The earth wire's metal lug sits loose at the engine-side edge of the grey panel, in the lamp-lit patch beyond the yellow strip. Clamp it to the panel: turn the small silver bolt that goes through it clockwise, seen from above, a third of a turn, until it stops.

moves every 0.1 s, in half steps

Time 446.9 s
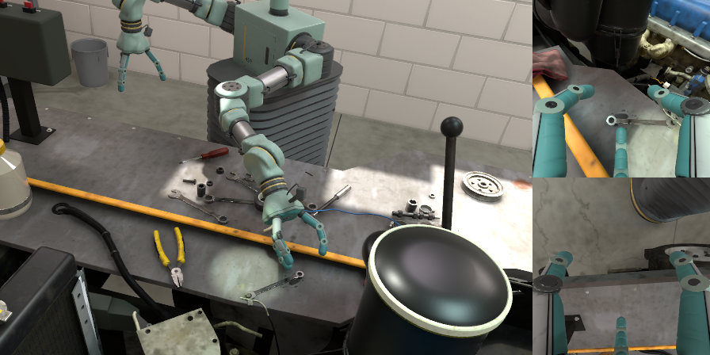C537 R409671591500600500566500425142t500418647i571541647m429541647e398619661 L533691431539552424446445436085t500550646i544475647m456475646e488658542

L516512526494498499500e486508514
L520512515e497510504
L521514509m499495500e502508500
Lm497493500
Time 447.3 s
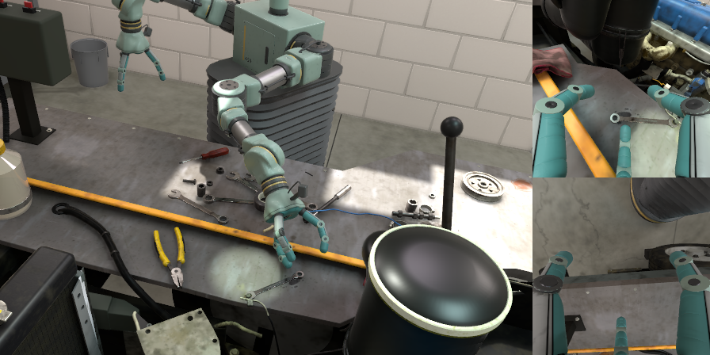C537 R409672591500600500566500425142t500418647i571541647m429541647e398618661 L534691432539550423448443436082t500550646i544475647m457484647e486658543

Lm497491500
Lm497489500
L515512504m498487499
L512512502m498486499
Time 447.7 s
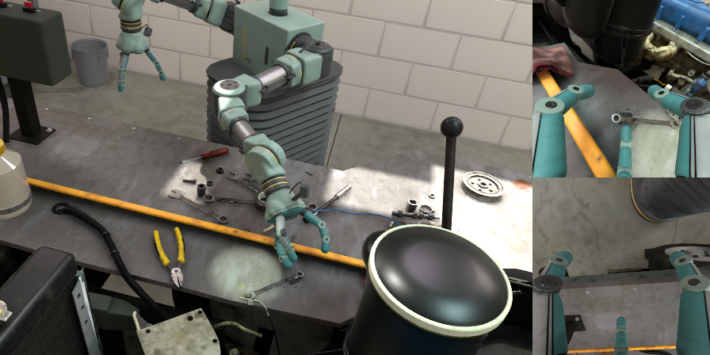C537 R409671591500600500566500425142t500418647i571541647m429541647e398619661 L535691432540551424450442436083t500550646i544475647m455484647e486658543

Lm498484499
Lm498483499
L511512505t500499500i499500500m503484499
L510506503t500491496i492505497m512496493
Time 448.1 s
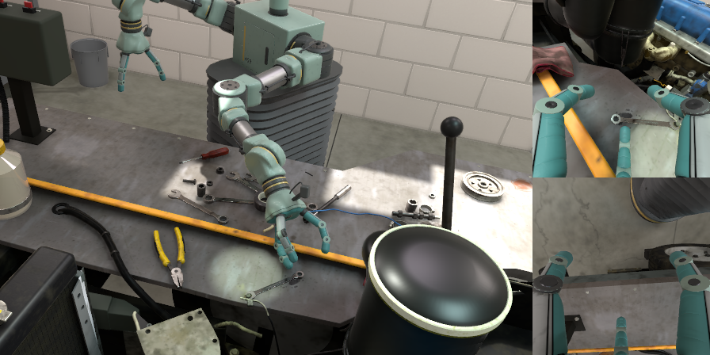C537 R409672591500600500566500425142t500418647i571541647m429541647e398619661 L535691432540551424450442435083t500550646i544475647m456481647e487658543

L510500499t500488493i490506494m513500491
L509490493t500488492i489506492m514501488
L504478487t500487490i488507489m511500491
L498474482504510499500t500489492i490506491m510501494
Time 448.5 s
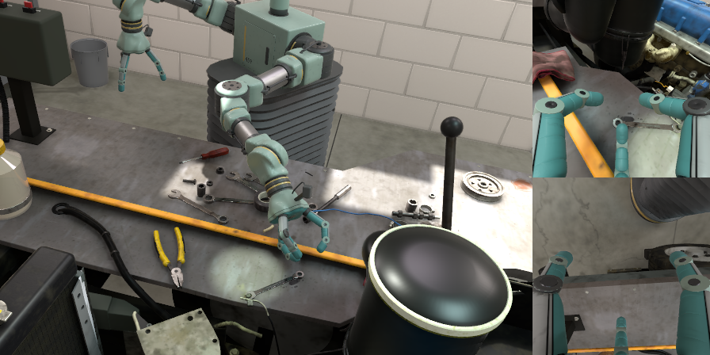C537 R409671591500600500566500425142t500418647i571541647m429541647e398619661 L536690431540551424449444435053t500535638i531482638m472485635e488658542

R500498502 L489476477509512511500t500492495i491505494m509504498
L483486478517514522500i492505498m510505499
L479496481522514527500t500497500i495503500m504502500
L478504487524516529500t500497500i496502500m504502500
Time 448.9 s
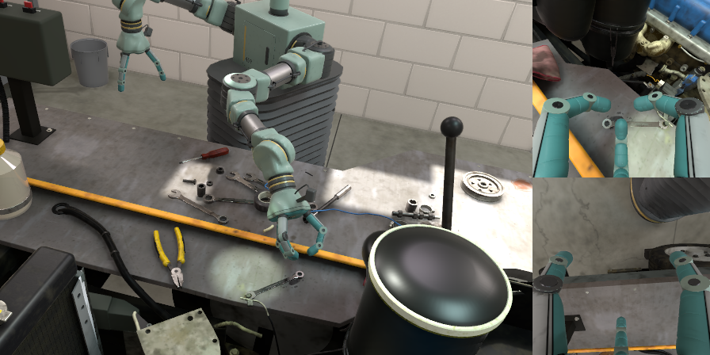C537 R409671591500600500566500425142t500418647i571541647m429541647e398619661 L532689427528562426450444434031t500527633i520488633m482490633e492650538

L483508490524516529500t500495500i495502500
L483510490522514529500t500494500i496502500
L483512492522514529500
L483514492522514529500t500498500i500501500
